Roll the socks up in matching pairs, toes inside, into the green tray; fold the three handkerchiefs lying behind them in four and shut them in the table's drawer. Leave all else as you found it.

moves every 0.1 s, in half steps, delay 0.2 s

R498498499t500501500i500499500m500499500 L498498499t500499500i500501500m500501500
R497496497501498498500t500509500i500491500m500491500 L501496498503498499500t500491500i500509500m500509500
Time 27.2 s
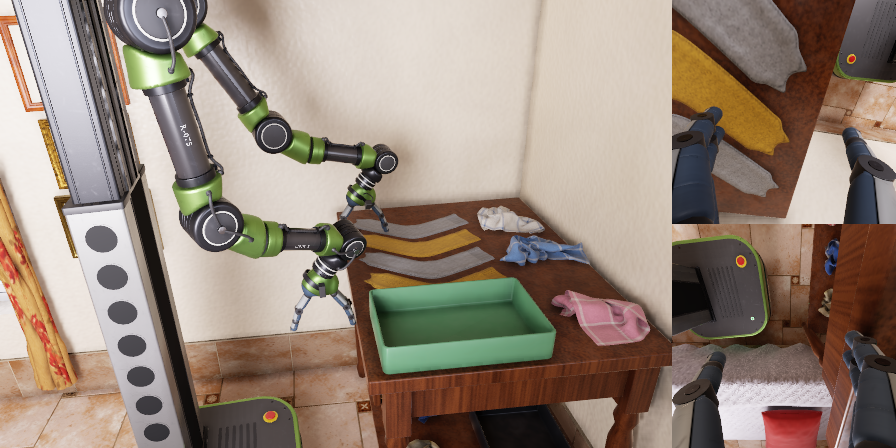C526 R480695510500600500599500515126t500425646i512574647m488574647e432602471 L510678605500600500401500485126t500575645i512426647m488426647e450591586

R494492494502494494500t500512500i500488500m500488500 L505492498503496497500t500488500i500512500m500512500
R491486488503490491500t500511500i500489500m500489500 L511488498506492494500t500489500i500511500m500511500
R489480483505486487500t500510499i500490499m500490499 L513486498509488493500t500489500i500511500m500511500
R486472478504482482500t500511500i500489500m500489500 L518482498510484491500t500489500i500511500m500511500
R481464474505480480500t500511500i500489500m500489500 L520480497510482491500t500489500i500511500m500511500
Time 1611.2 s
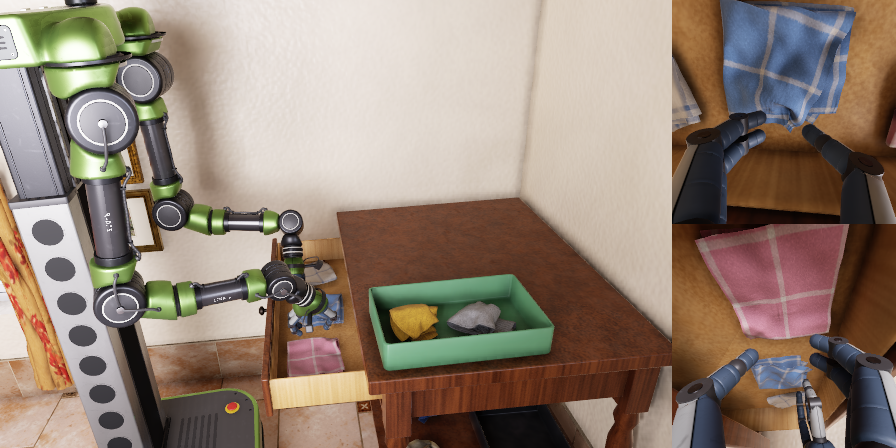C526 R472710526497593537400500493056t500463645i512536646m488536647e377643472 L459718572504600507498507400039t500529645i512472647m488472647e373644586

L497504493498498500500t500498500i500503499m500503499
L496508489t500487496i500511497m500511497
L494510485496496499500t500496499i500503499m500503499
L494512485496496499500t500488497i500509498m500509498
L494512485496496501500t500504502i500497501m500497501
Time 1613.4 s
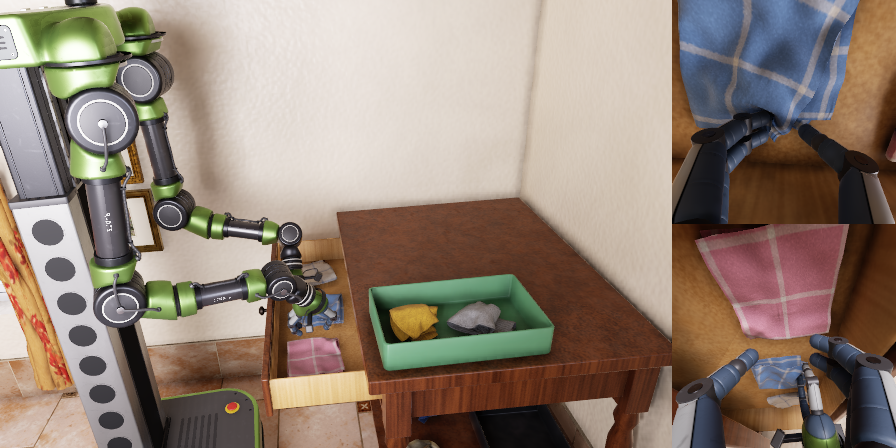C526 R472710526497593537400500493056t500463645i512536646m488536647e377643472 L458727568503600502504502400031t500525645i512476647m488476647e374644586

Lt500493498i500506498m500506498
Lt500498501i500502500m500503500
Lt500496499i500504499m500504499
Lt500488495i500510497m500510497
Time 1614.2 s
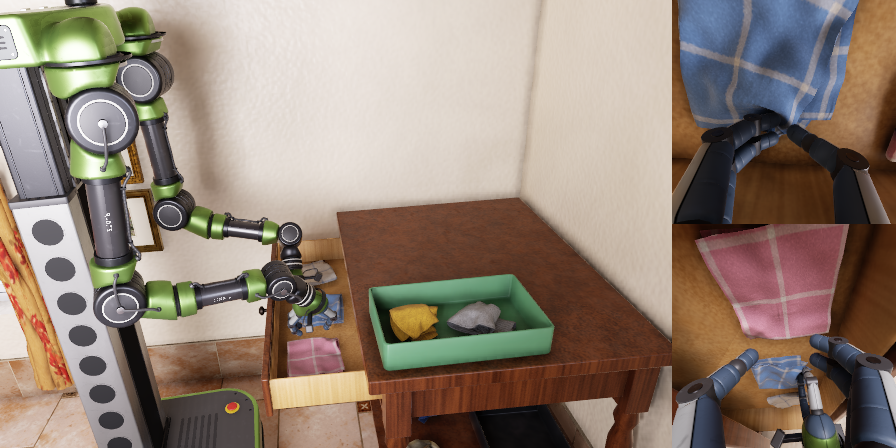C526 R472710526497593537400500493056t500463645i512536646m488536647e377643472 L458727568503600502504502400007t500512642i512487645m488487645e374644586

Lt500504503i500498502m500498502
Lt500497499i500503499m500503499
Lt500488494i500510496m500510496
Lt500475485i500520490m500521490
Lt500477487i500519491m500519491
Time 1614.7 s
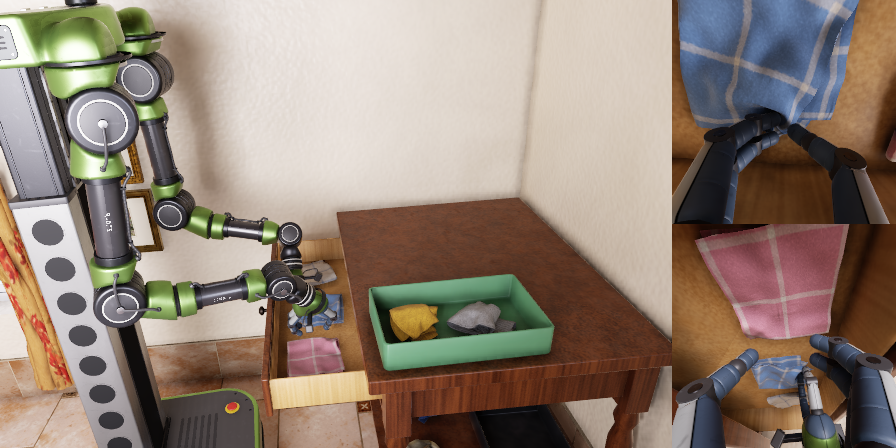C526 R472710526497593537400500493056t500463645i512536646m488536647e377643472 L458727568503600502504502400006t500511643i512488645m488488645e374644586

Lt500484491m500514493
Lt500487493i500513494m500513494
Li500514494
Lt500510508i500496505m500496505
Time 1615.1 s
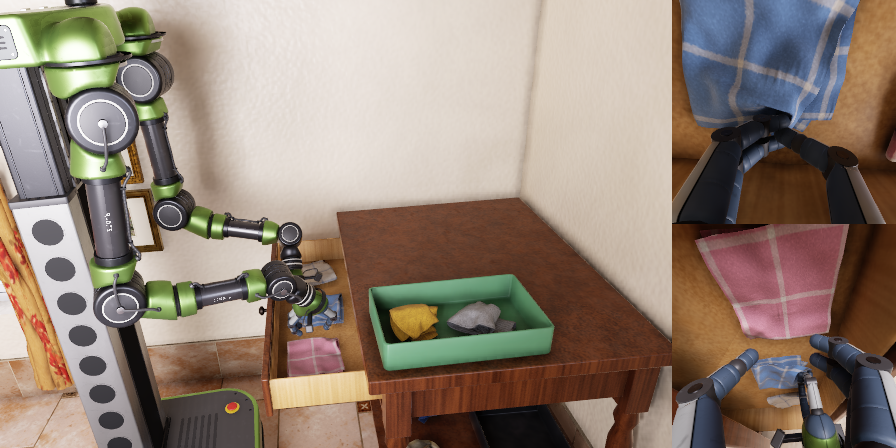C526 R472710526497593537400500493056t500463645i512536646m488536647e377643472 L458727568503600502504502400000t500499638i512497642m488498642e374644586

Lt500509508
Lt500507506i500498503m500498503
Lt500501503i500503501m500503501
Lt500497501
Lt500496500i500505500m500505500
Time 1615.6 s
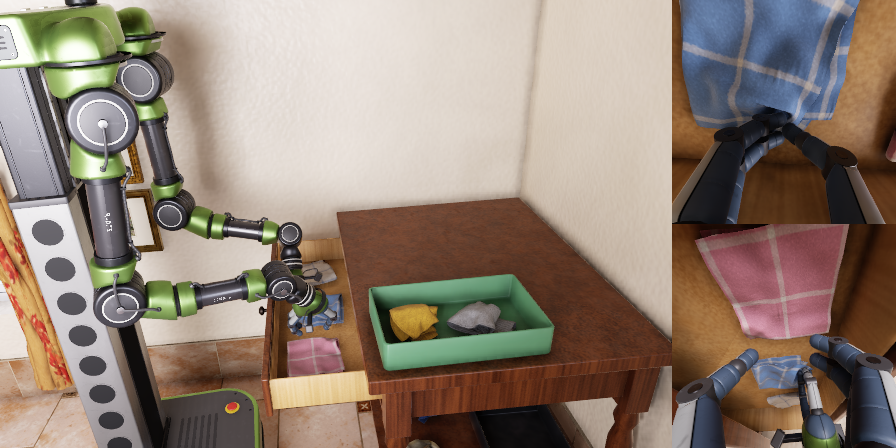C526 R472710526497593537400500493056t500463645i512536646m488536647e377643472 L458727568503600502504502400000t500507645i512494646m488494646e374644586

Lt500496498i500504498m500504498
Lt500483491i500514493m500514493
L498498500t500473482i500522487m500522487
L498494500t500470479i500525485m500525485
L498488500
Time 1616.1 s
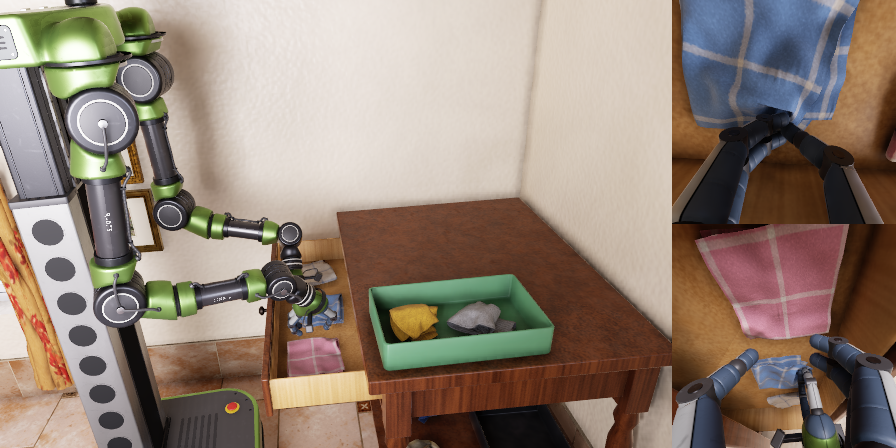C526 R472710526497593537400500493056t500463645i512536646m488536647e377643472 L458727568503600502504502400000t500504645i512498646m488498646e374644586

L498482500t500476483i500521487m500521487
L500480500t500481486i500516490m500516490
L502482502t500499497i500498499m500498499
L504484503t500523505i500474505m500474505
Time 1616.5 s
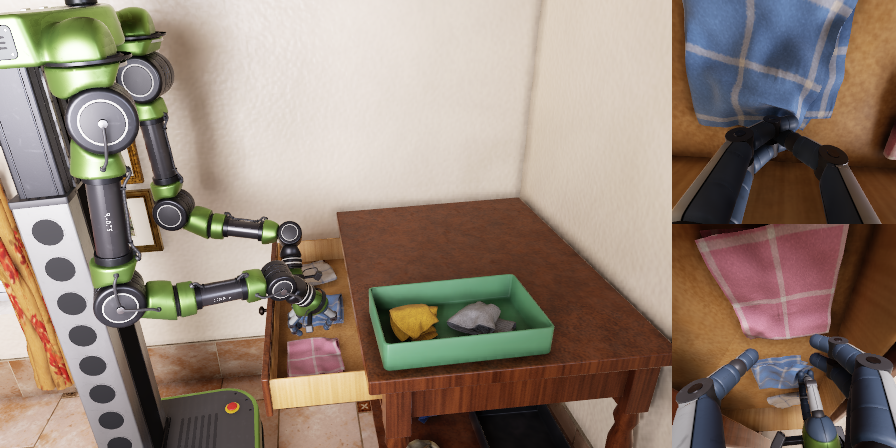C526 R472710526497593537400500493056t500463645i512536646m488536647e377643472 L458725568503600502504502400000t500494639i512507642m488507642e373644586

L507484507502500500500t500543506i500459505m500459505
L509482507t500542507
L511480510502500502500
L511480510502500502500t500519500i500480500m500480500
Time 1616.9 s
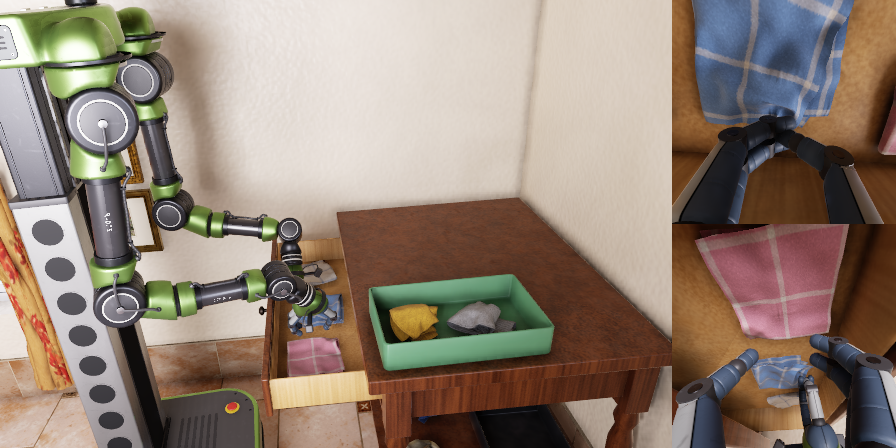C526 R472710526497593537400500493056t500463645i512536646m488536647e377643472 L459723568503600502504502400000t500500639i512499641m488499641e373644586

L510480512502500502500
L510480512502500502500i500493500
L513478510t500501500m500498500
L513478510502500502500
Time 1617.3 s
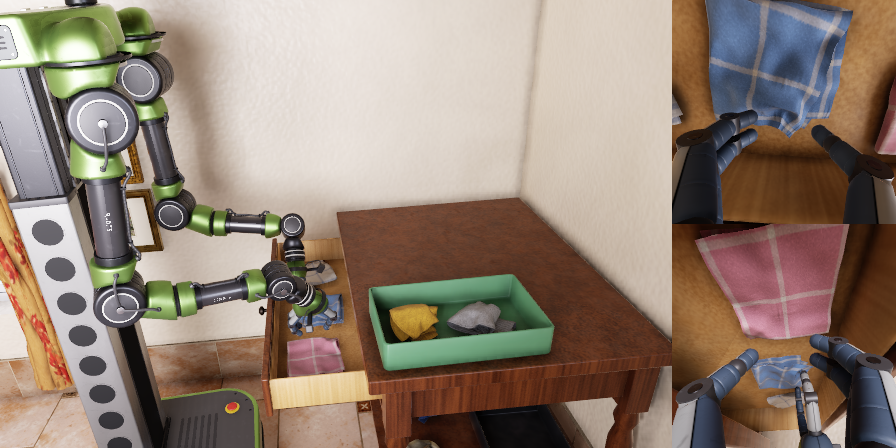C526 R472710526497593537400500493056t500463645i512536646m488536647e377643472 L461720570502600503504503400062t500541645i512461647m488461647e375644586

L513478510
L511480510504500503500
L511480510
L511480510
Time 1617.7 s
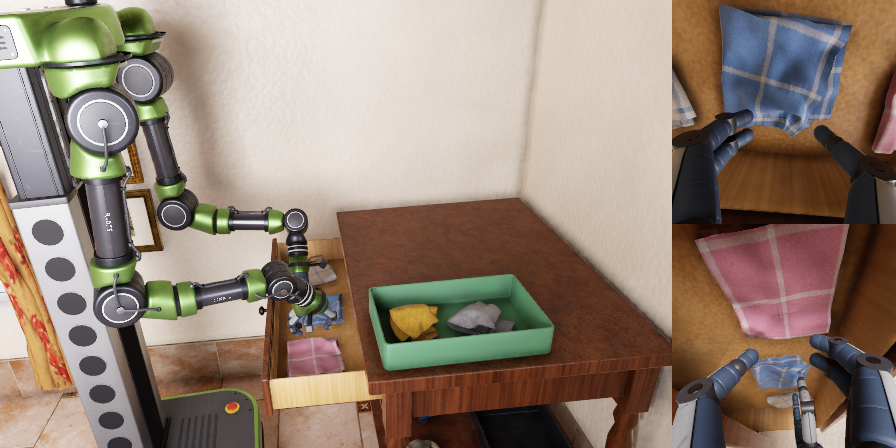C526 R472710526497593537400500493056t500463645i512536646m488536647e377643472 L463717571501600503504503400066t500542645i512459647m488459647e377644586

L509482509
L507486507502500500500
hold
hold
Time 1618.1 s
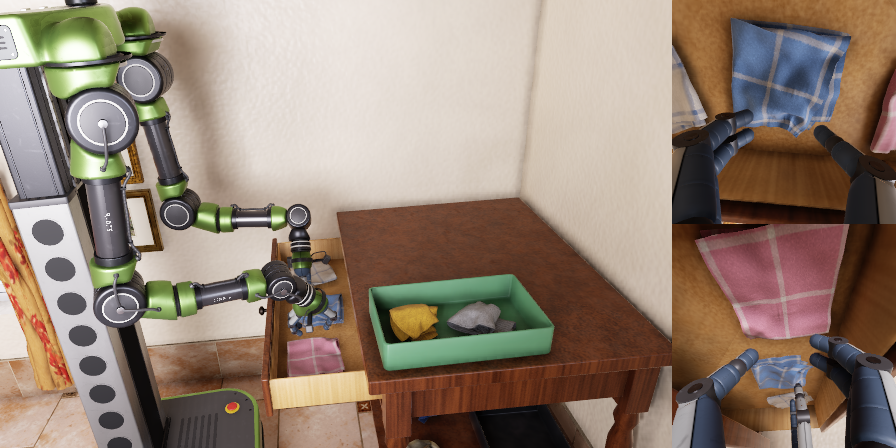C526 R472710526497593537400500493056t500463645i512536646m488536647e377643472 L464714573500600505504505400066t500542645i512459647m488459647e378644586

hold
L500498500t500499501i500501500m500501500
L499496504t500495501i500505500m500505500
L499496508t500495500
L496496512i500505500
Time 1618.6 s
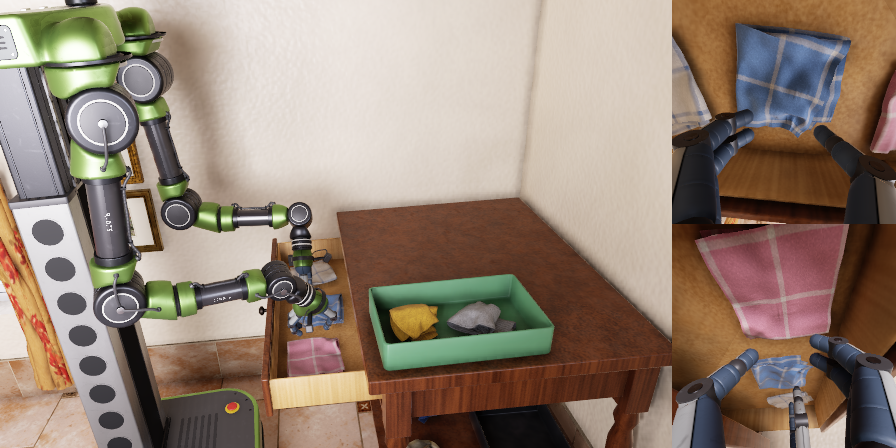C526 R472710526497593537400500493056t500463645i512536646m488536647e377643472 L465713573500600505503505400066t500542645i512459647m488459647e379644586

L496494514t500492498i500506499m500506499
L495494517500502500500t500499500i500501500m500501500
L495492519
L494492523i500499500
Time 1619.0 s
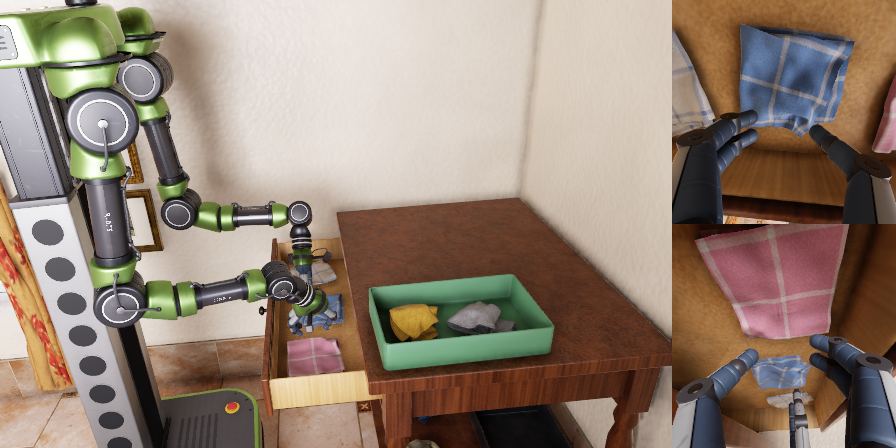C526 R472710526497593537400500493056t500463645i512536646m488536647e377643472 L465713575500600505504505400054t500536645i512464647m488465647e379644586

L494490527500502502500
L493490529
L493490531
L493490533500502500500
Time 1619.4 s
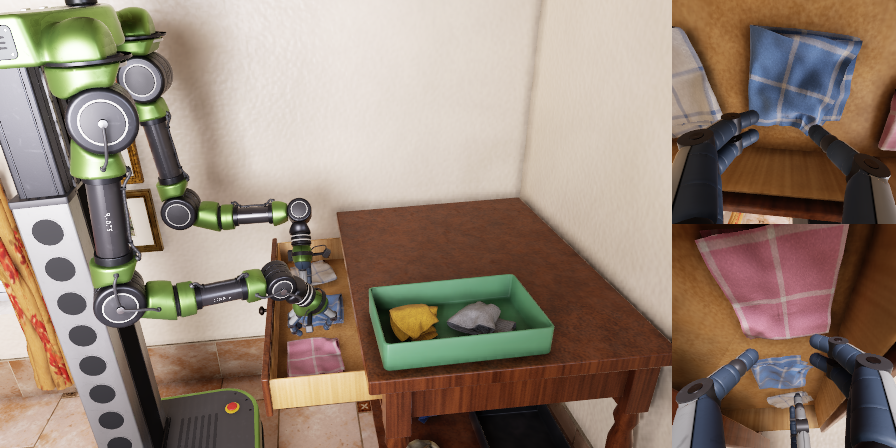C526 R472710526497593537400500493056t500463645i512536646m488536647e377643472 L464711578500600505503505400054t500536646i512465647m488465647e378644587

Rt500504500i500496500m500496500 L493490533
R497498504t500505500i500495500m500495500 L493490533500504500500
R497498510t500505500m500495500 L493490533
R496498516498500498500t500505500i500495500m500495500 L493490535
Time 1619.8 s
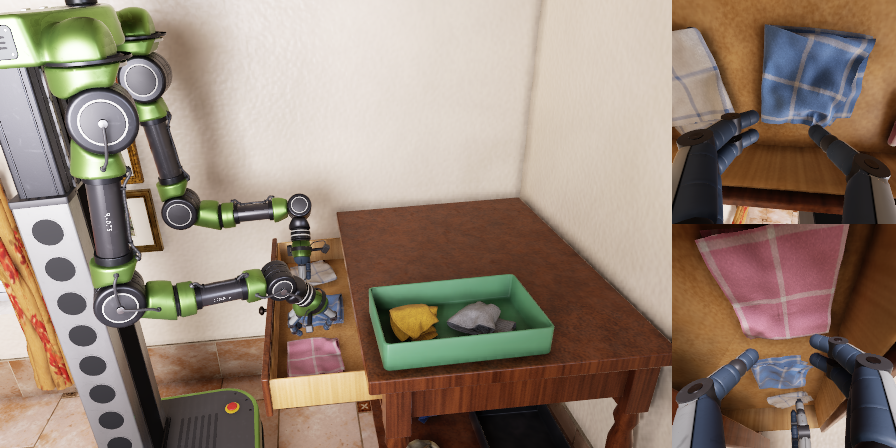C526 R472710526497593537400500493055t500463645i512535646m488535647e377643472 L463710583499600505502505400054t500536646i512465647m488465647e378644587

R495500521496500497500t500503500i500498500m500498500 L493492535502502500500
R494500525496502497500t500513497i500490498m500490498 L493492535502502500500
R493498529496502497500t500504499i500497499m500497499 L493494533
R493498533496502497500t500512497i500491498m500490498 L493494533500502502500
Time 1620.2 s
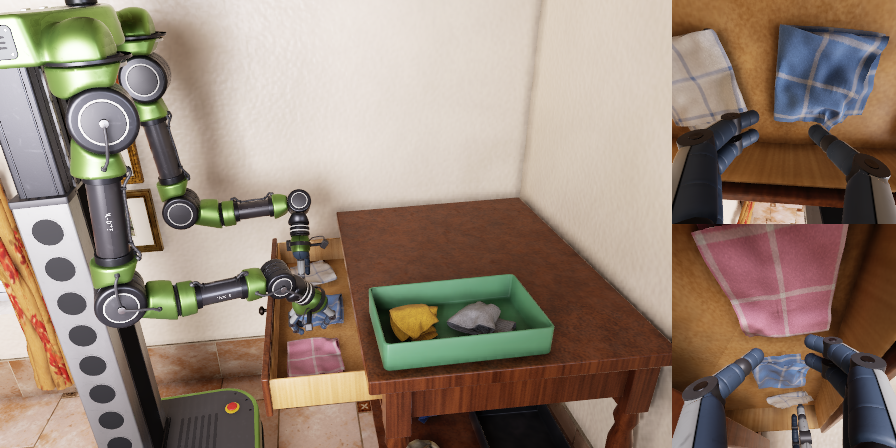C526 R471710528498593537400500493043t500469645i512530646m488530647e377643471 L462709589499600505500505400054t500536646i512465647m488465647e378644587

R492498537494502497500t500495501i500503501m500503501 L493494533500502502500
R492498539494502497500 L493494533
R492498539494502497500t500492502 L493496535500504500500
R492498539494502497500i500502501 L493496535
